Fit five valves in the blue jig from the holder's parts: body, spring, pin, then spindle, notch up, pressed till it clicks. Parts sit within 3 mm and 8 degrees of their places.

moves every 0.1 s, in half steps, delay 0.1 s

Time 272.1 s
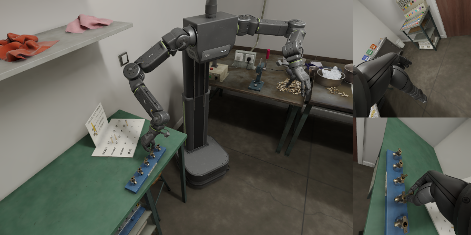C539 R453694425503600504410504456000t513530604i514546605m506536557r492535550l482534546e436614490 L645637468500600500456500590081t513510603i518411604m503410605r489410602l476412586e668589558

R502514504497500505500
R502510504
hold
R501502503
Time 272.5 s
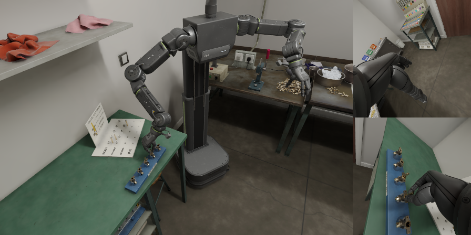C539 R453696425500600503410502456000t513530604i514546605m506536557r492535550l482534546e437616491 L645637468500600500456500590081t513510603i518411604m503410605r489410602l476412586e668589558

hold
hold
hold
R500498504
R499498506t501504499i500496499
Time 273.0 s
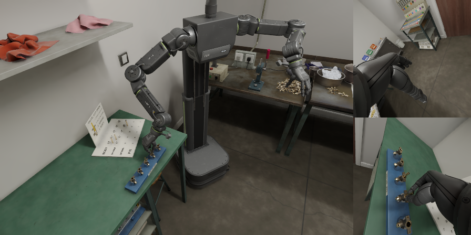C539 R453696425500600503410501456000t513530604i514546605m506536557r492535550l482534546e437616491 L645637468500600500456500590081t513510603i518411604m503410605r489410602l476412586e668589558

Rt500501500i500499500
Rt500499500i500501500
Rt500499500
Rt500498500i500502500
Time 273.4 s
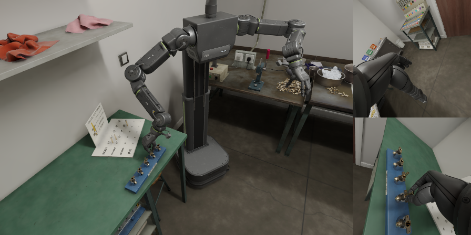C539 R453696426500600503410501456000t513529604i513547606m506536557r492535550l482534546e437616491 L645637468500600500456500590081t513510603i518411604m503410605r489410602l476412586e668589558

Rt500497500i500502500
Rt500495500i499507500m500500501r500500501l500500501
Rt500496500m500500502r500500502l500499502
hold
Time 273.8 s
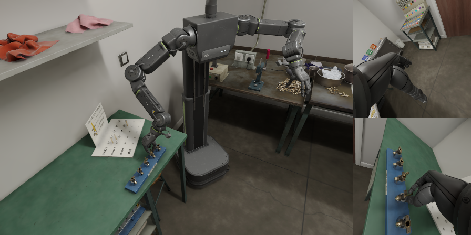C539 R453696426500600503410501456006t512526604i513552606m506536557r492535551l482534546e437616491 L645637468500600500456500590081t513510603i518411604m503410605r489410602l476412586e668589558

Rm500500502r500500502l501499502
R499496502m500500502l501499502
R501484503r500500502l500500501e494480490
R499468502m499500502l500500502e488462484
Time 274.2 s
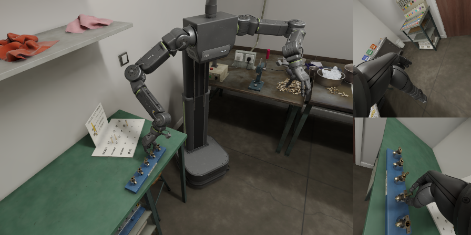C539 R453695426500600503410502456009t512524604i513555606m506536560r492535554l482533549e436615490 L645637468500600500456500590081t513510603i518411604m503410605r489410602l476412586e668589558

R494458499l500500501e485450482
R489456496497500501500m500500502r500499501
R482474492496500500500
R480494491
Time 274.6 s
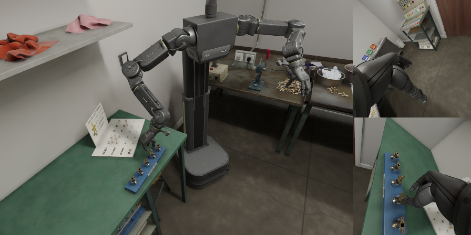C539 R451689424500600501410501456009t512524604i513555606m506536562r492534555l482533550e434608488 L645637468500600500456500590081t513510603i518411604m503410605r489410602l476412586e668589558

R483510493497500501500
R490516497
R496518500
R498518503
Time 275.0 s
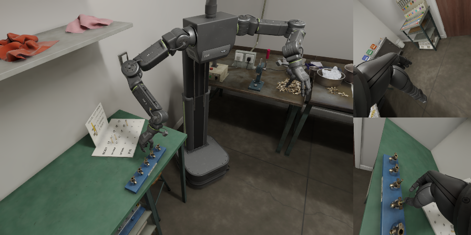C539 R450691423500600500410500456008t513525604i513555606m506536562r492534555l482533550e434608488 L645637468500600500456500590081t513510603i518411604m503410605r489410602l476412586e668589558

R498520503
R498524503500500500500
Rt500498501
Rt499497502
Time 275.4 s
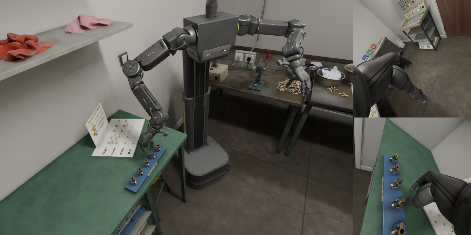C539 R450691424501600500410500456006t513527603i513555606m506536562r492534555l482533550e435609488 L645637469500600500456500590081t513510603i518411604m503410605r489410602l476412586e668589558

Rt499496502
Rt499495502
R494514503t499494502
R494504503t499493502
R494494503
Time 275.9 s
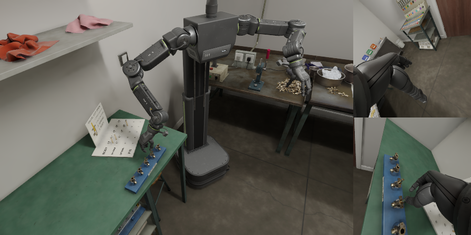C539 R450691423501600500410501456007t513526604i513555606m506536562r492534555l482533550e434609488 L645637469500600500456500590081t513510603i518411604m503410605r489410602l476412586e668589558

R496484502t499494502
R498484503t499496501
Rt500499500
Rt500503499
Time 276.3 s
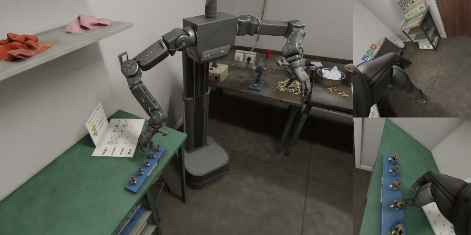C539 R449689423500600500410500456013t512520606i513555606m506536562r492534555l482533550e434607488 L644637468500600500456500590081t513510603i518411604m503410605r489410602l476412586e668589558

Rt501504499
hold
hold
R498480503
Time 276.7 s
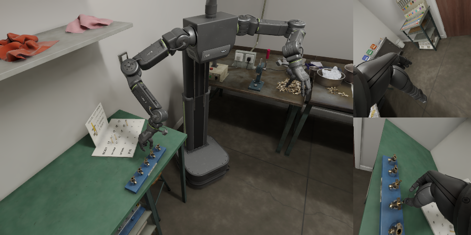C539 R450689424500600500410500456010t513523605i513555606m506536562r492534555l482533550e434606488 L645637468500600500456500590081t513510603i518411604m503410605r489410602l476412586e668589558

R492460507t500501500i500499500
R469448522498498499500
R446452538
R421468556499496497500
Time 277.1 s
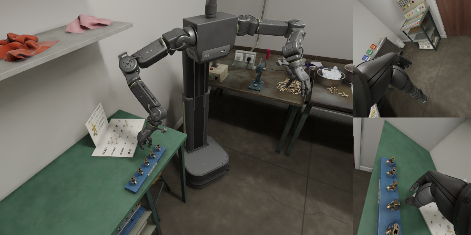C539 R445683426500600499410500456009t513524605i513554606m506536562r492534555l482533550e431593486 L645637468500600500456500590081t513510603i518411604m503410605r489410602l476412586e668589558

R407482569
R395494578
R387500585
R385504588
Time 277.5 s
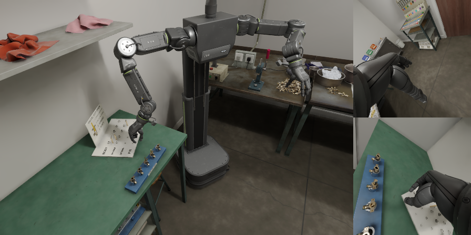C539 R433682435502600499411501454009t513524605i513554606m506536562r492534555l482533550e435571479 L645637468500600500456500590081t513510603i518411604m503410605r489410602l476412586e668589558

R385508588
R386510589502502501500e488490521
R387514588e476506534
R499498506500500500500
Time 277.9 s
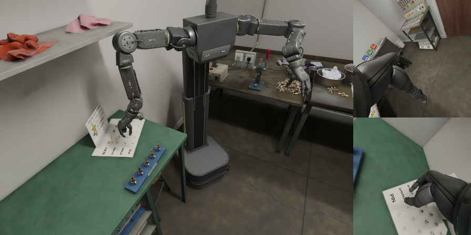C539 R420683444502600499411501454009t513524605i513554606m506536562r492534555l482533550e436568480 L644637468500600500456500590081t513510603i518411604m503410605r489410602l476412586e668589558

R496500507500500500500
hold
hold
R501496503
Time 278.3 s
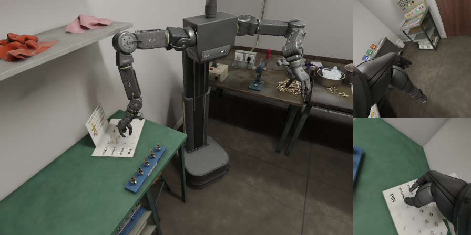C539 R419683445502600499411502455009t513524605i513554606m506536562r492534555l482533550e436568480 L644637468500600500456500590081t513510603i518411604m503410605r489410602l476412586e668589558

R502502504
R503508502
R503514502
R503518502
hold
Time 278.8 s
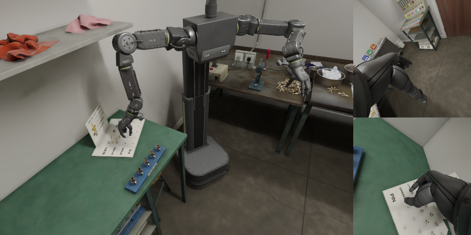C539 R420684445502600499411501454009t513524605i513554606m506536562r492534555l482533550e435570480 L645637468500600500456500590081t513510603i518411604m503410605r489410602l476412586e668589558

hold
hold
hold
R517496491
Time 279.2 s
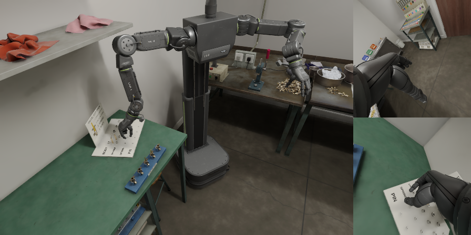C539 R420686445502600499411501455009t513524605i513554606m506536562r492534555l482533550e434571480 L644637468500600500456500590081t513510603i518411604m503410605r489410602l476412586e668589558

R530496480500496500500
R539496472500488500500
R539496472500480500500
R537496473499472502500
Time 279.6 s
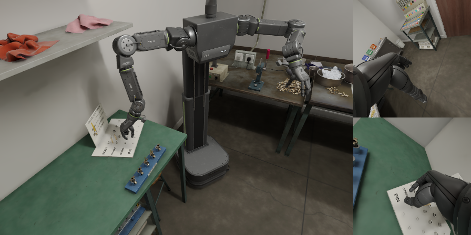C539 R424685442502600499413501452009t513524605i513554606m506536562r492534555l482533550e434572480 L644637468500600500456500590081t513510603i518411604m503410605r489410602l476412586e668589558

R536496474499470502500
R535496476499468502500
R535496476500468500500
R535496476500468500500
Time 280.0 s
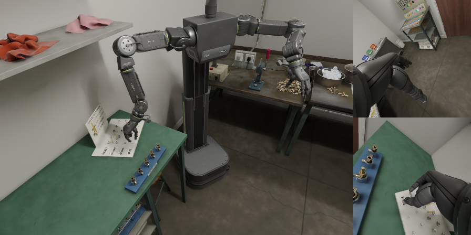C539 R430685437501600500423501436009t513524605i513554606m506536562r492534555l482533550e434573481 L644637468500600500456500590081t513510603i518411604m503410605r489410602l476412586e668589558

R536496474500468500500
R536496474500468500500
R536496474499468502500
R533496475499468502500
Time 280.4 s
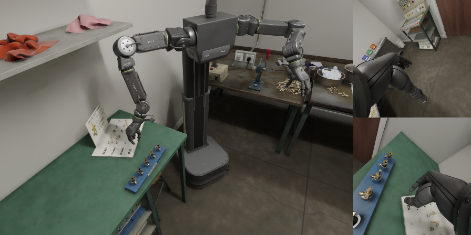C539 R436685432501600500435501424009t513524605i513554606m506536562r492534555l482533550e434574481 L645637468500600500456500590081t513510603i518411604m503410605r489410602l476412586e668589558

R533494475499468502500
R535496476500468500500
R535496476500468500500
R531496478500472500500
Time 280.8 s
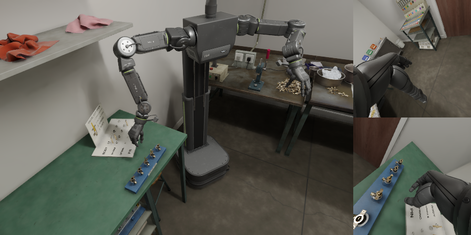C539 R440684428500600500447500415009t513524605i513554606m506536562r492534555l482533550e433576481 L645637468500600500456500590081t513510603i518411604m503410605r489410602l476412586e668589558

R526496483499476502500
R518496489497484501500
hold
hold
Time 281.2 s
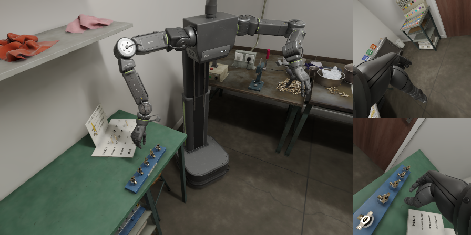C539 R444684425499600500459499409009t513524605i513554606m506536562r492534555l482533550e433577481 L645637468500600500456500590081t513510603i518411604m503410605r489410602l476412586e668589558

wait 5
R500498504
hold
hold
hold
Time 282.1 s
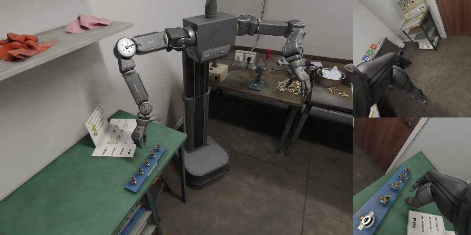C539 R444684425500600499459499409009t513524605i513554606m506536562r492534555l482533550e433577481 L645637468500600500456500590081t513510603i518411604m503410605r489410602l476412586e668589558

hold
Re496504507
Re488512516 Le500504500
Re485516522 Le500504500
Re485518522 Le500502500
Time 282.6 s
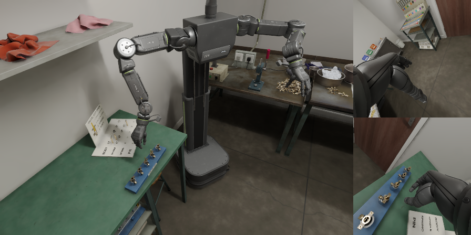C539 R444684425500600499459499409009t513524605i513554606m506536562r492534555l482533550e432578483 L645637468500600500456500590081t513510603i518411604m503410605r489410602l476412586e668589558

hold
Re487516518
hold
Re491514516 Le499498497
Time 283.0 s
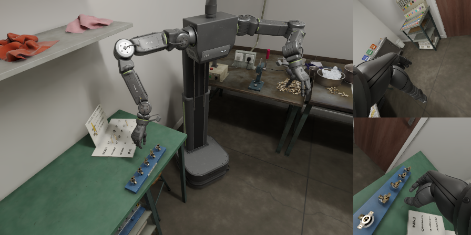C539 R444684425500600499459499409009t513524605i513554606m506536562r492534555l482533550e430580486 L645637468500600500456500590081t513510603i518411604m503410605r489410602l476412586e668589558

hold
Re493512512 Le500500500
hold
Re493512512 Le499500502
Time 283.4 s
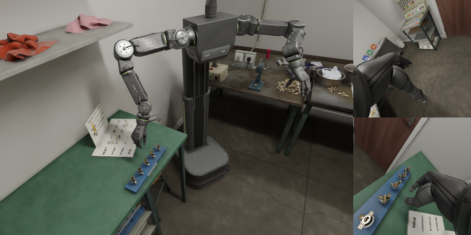C539 R444684425500600499459499409009t513524605i513554606m506536562r492534555l482533550e429581488 L645637468500600500456500590081t513510603i518411604m503410605r489410602l476412586e668589558

hold
Re493512512 Le499500502
hold
hold
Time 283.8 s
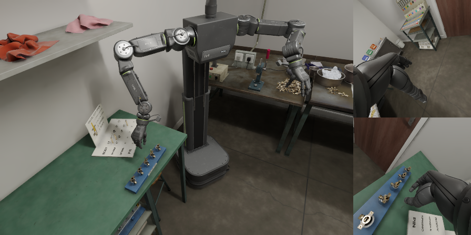C539 R444684425500600499459499409009t513524605i513554606m506536562r492534555l482533550e428583489 L645637468500600500456500590081t513510603i518411604m503410605r489410602l476412586e668589558

hold
hold
R501498503
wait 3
R501498503
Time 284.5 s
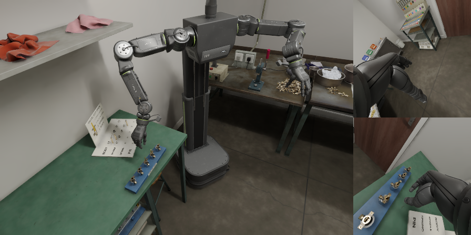C539 R444684425500600499459499409009t513524605i513554606m506536562r492534555l482533550e428583490 L645637468500600500456500590081t513510603i518411604m503410605r489410602l476412586e668589558

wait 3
R505498499500498500500
R512496491500496500500
R523494481499492502500
R536492470498490503500
R551490460496486502500
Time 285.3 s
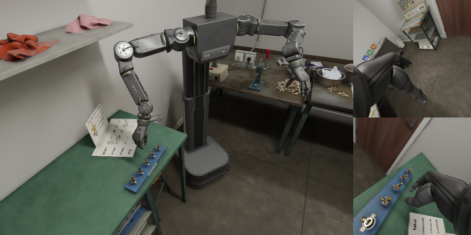C539 R447683423499600499462499407009t513524605i513554606m506536562r492534555l482533550e429584488 L644637468500600500456500590081t513510603i518411604m503410605r489410602l476412586e668589558

R565490452496482502500
R579492446496480502500
R590492443495478501500e527536460
R601492445496480500500e532542461
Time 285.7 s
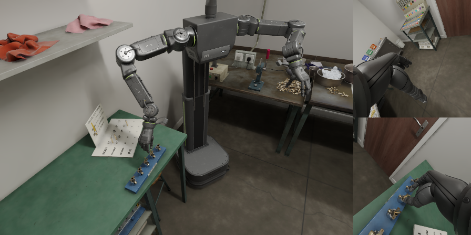C539 R458682414498600497472497404009t513524605i513554606m506536562r492534555l482533550e432588483 L644637468500600500456500590081t513510603i518411604m503410605r489410602l476412586e668589558

R605494450497480498500e527558474
R604498456499482495500e527572481
R593502466501488491500e525582493
R579504474502492489500e523586504
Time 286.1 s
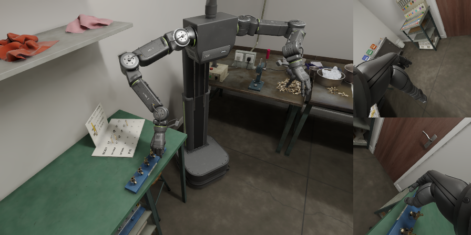C539 R477682406501600497482497402009t513524605i513554606m506536562r492534555l482533550e436598479 L645637468500600500456500590081t513510603i518411604m503410605r489410602l476412586e668589558

R561506482503498488500e522590515
R539510492505500487500e518592529
R518510501508502486500e515592543
R497510512509502484500e513592558
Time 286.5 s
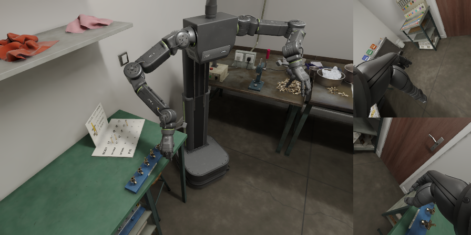C539 R483684404507600500483501401009t513524605i513554606m506536562r492534555l482533550e439612482 L645637468500600500456500590081t513510603i518411604m503410605r489410602l476412586e668589558

R480506523508500486500e508590574
R460502533505500487500e506584586
R435498541502498489500e503574599
R410494548e501564607
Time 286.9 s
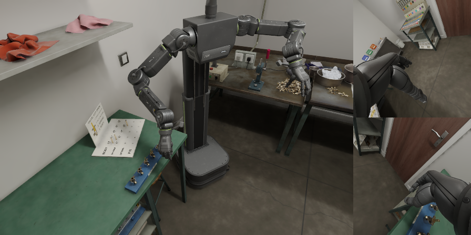C539 R480685408514599504484506401009t513524605i513554606m506536562r492534555l482533550e440625495 L645637468500600500456500590081t513510603i518411604m503410605r489410602l476412586e668589558

R385490556497502498500e501552611
R364488565496504502500e500540613
R349484570495506509500e498526612
R342480578495508513500e499516606
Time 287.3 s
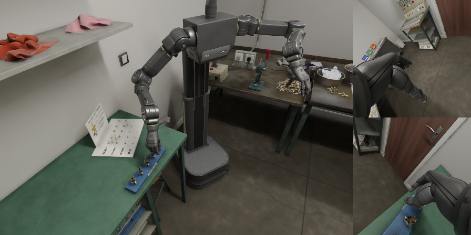C539 R460683417515599503483505402009t513524605i513554606m506536562r492534555l482533550e440632512 L645637468500600500456500590081t513510603i518411604m503410605r489410602l476412586e668589558

R346478580496510516500e499506598
R356474581496510519500e499500590
R373474577499508518500e500496576
R394474568499506518500e499494562
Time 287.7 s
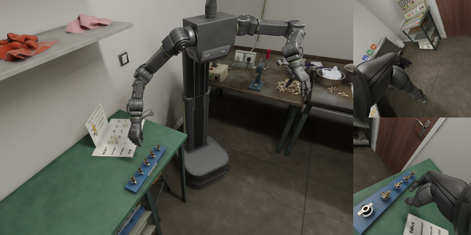C539 R437680430507600500478502402009t513524605i513554606m506536562r492534555l482533550e440632528 L645637468500600500456500590081t513510603i518411604m503410605r489410602l476412586e668589558

R418478554501506514500e501494547
R443484539e501496531
R468488523499502506500e500498516
hold
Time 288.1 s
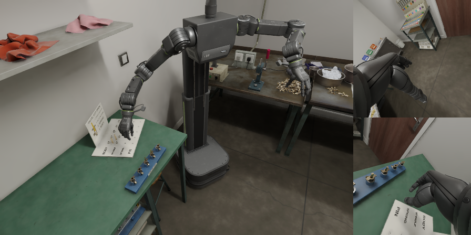C539 R426677437501600500476500403009t513524605i513554606m506536562r492534555l482533550e440631534 L645637468500600500456500590081t513510603i518411604m503410605r489410602l476412586e668589558

R495496504499500502500
hold
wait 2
R485504514501496503500
R469508530501490505500
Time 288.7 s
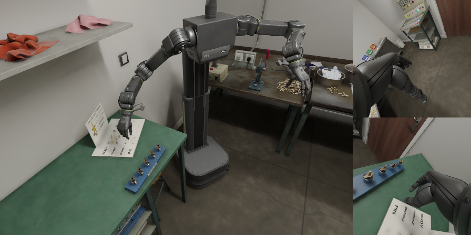C539 R425677437500600500476500403009t513524605i513554606m506536562r492534555l482533550e440631535 L645637468500600500456500590081t513510603i518411604m503410605r489410602l476412586e668589558

R443516550502484508500
R424522567501478510500
R410526580502474513500
R403528585501472514500e499480541
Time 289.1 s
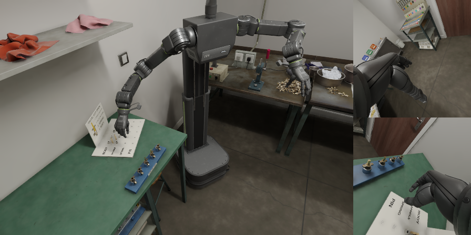C539 R416680445496600501485500401009t513524605i513554606m506536562r492534555l482533550e438627540 L645637468500600500456500590081t513510603i518411604m503410605r489410602l476412586e668589558

R402530587500472516500e505490535
R402534587500472516500
R408542583500474516500
R415550576499476513500
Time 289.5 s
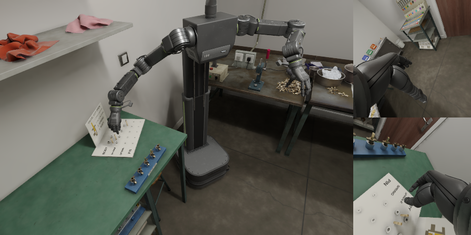C539 R401685458488599500500500400009t513524605i513554606m506536562r492534555l482533550e438625545 L645637468500600500456500590081t513510603i518411604m503410605r489410602l476412586e668589558

R437552558498482511500
R460550537500488507500
R479534520
hold
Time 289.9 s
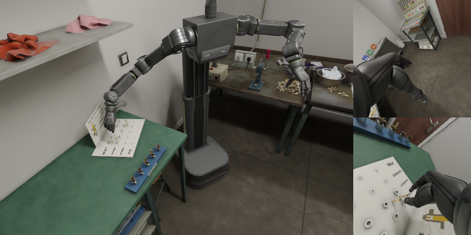C539 R391693467483599498509500400009t513524605i513554606m506536562r492534555l482533550e439627544 L644637468500600500456500590081t513510603i518411604m503410605r489410602l476412586e668589558

hold
R501502503
hold
hold
hold
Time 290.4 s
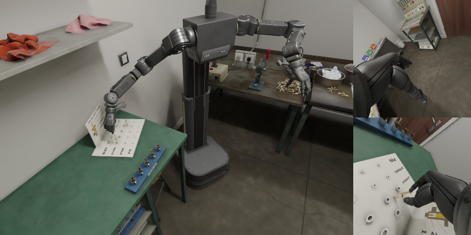C539 R391695467483598499510501401009t513524605i513554606m506536562r492534555l482533550e439627543 L645637468500600500456500590081t513510603i518411604m503410605r489410602l476412586e668589558

hold
hold
R500498500
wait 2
R500516500
R500532500
R500542500
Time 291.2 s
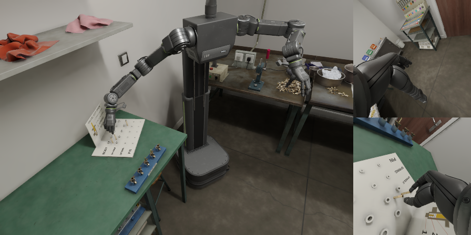C539 R390697467483598499510501401009t513524605i513554606m506536562r492534555l482533550e439628542 L645637468500600500456500590081t513510603i518411604m503410605r489410602l476412586e668589558

R501544503
R501544503
R501540503t500504500i500495500
R501528503t500507500i501493500
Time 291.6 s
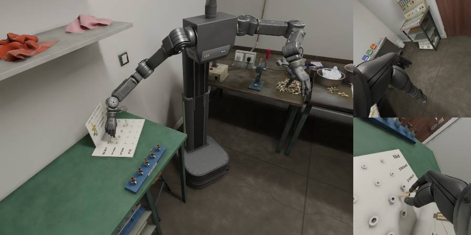C539 R391704467483598499510501401007t513525605i513553606m506536562r492534555l482533550e441632539 L645637468500600500456500590081t513510603i518411604m503410605r489410602l476412586e668589558

R501516503i501493500
Rt500507499i501493499
Rt500506499i501493499
Ri500495498
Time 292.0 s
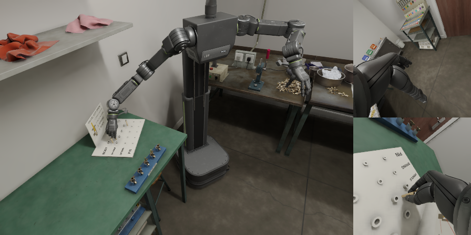C539 R391706467483598499510501401000t512530605i513547606m506536562r492534555l482533550e442632537 L645637468500600500456500590081t513510603i518411604m503410605r489410602l476412586e668589558

Rt501507498i501493498m500500498r500500498l500500498
R499500502m500500497
Ri501494498r500500497
R499498502t501506498m500500497l501500498
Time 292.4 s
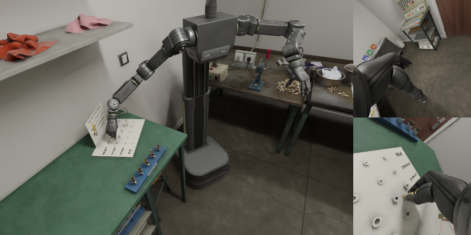C539 R391706467483598499510501401000t512531605i513547606m506536560r492534553l482533548e442632537 L645637468500600500456500590081t513510603i518411604m503410605r489410602l476412586e668589558

R499490502
R502482501m500500498r499501498l500501498
R502482501
hold
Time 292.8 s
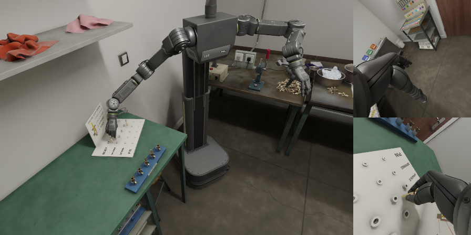C539 R391704467482598499510501401000t512531605i513547606m506536558r492534551l482534546e441632538 L644637468500600500456500590081t513510603i518411604m503410605r489410602l476412586e668589558

hold
hold
hold
R506478494
R515458481498502499500
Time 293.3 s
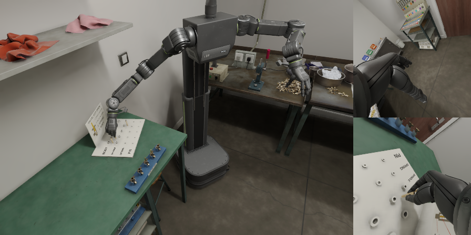C539 R391704467483598499510501401000t512531605i513547606m506536557r491534550l482534546e441631539 L645637468500600500456500590081t513510603i518411604m503410605r489410602l476412586e668589558

R535442455497506501500
R555438428497510501500
R573442406498514499500
R582450393498516499500
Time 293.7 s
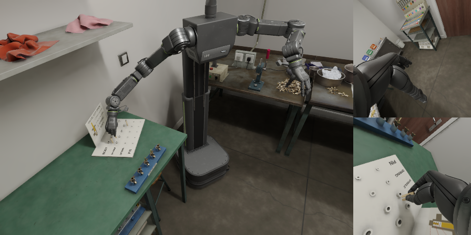C539 R398694457482598499506500400000t512531605i513547606m506536557r491534550l482534546e439628540 L645637469500600500456500590081t513510603i518411604m503410605r489410602l476412586e668589558

R586458386498518499500
R590466383498518499500
R590470383498518499500
R588472382498518499500
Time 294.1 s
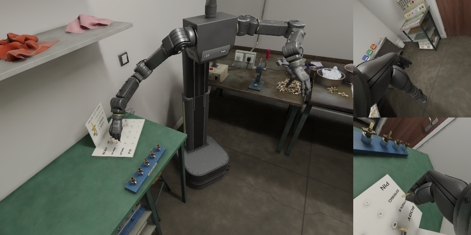C539 R410689441483598500498500400000t512531605i513547606m506536557r491534550l482534546e440632532 L645637468500600500456500590081t513510603i518411604m503410605r489410602l476412586e668589558

R589474378505518499500
R588476375514518496500
R587478372521518496500
R584484373525518496500
